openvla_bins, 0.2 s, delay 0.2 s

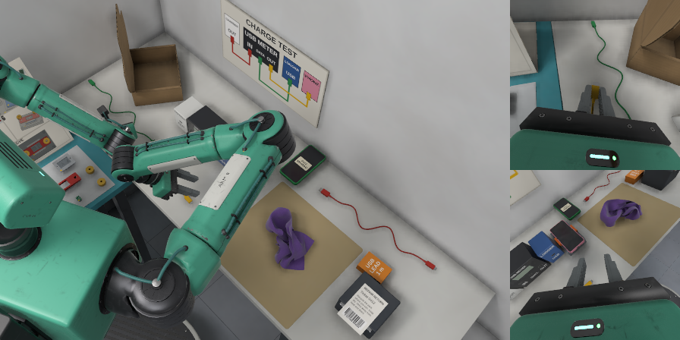R -168 43 1325, 71 29 65, 14 84 -52, 36. L -448 -131 1563, -31 -26 92, 93 -31 22, 15. Base. Camera 1301, 2 -54 -84

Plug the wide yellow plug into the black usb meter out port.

123 130 139 127 132 138 84 127 136 120 127 143 151 0 128 128 128
